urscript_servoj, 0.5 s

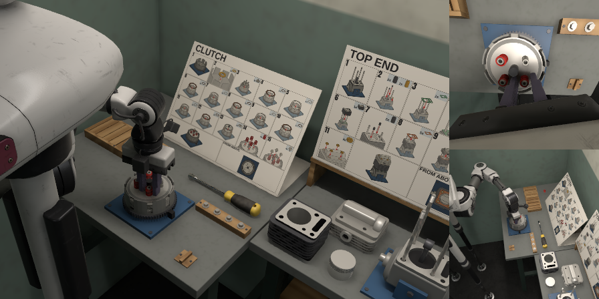R joints -68 86 92 144 -86 -92 -81, 526 -22 887, 0 0 -100, 7 -100 -1, 25. Torso joints 647. Base. Camera -182 -522 1643, 74 33 -59, 45 -89 6
servoj([-1.1810, 1.5090, 1.6134, 2.5175, -1.4997, -1.6011, -1.4119])
rq_move(196)
set_torso([0.647])
set_base([0.000, 0.000, 0.0000])

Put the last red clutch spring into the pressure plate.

servoj([-1.1851, 1.5252, 1.5583, 2.5105, -1.5529, -1.6197, -1.3953])
rq_move(185)
set_base([0.000, 0.000, -0.0001])
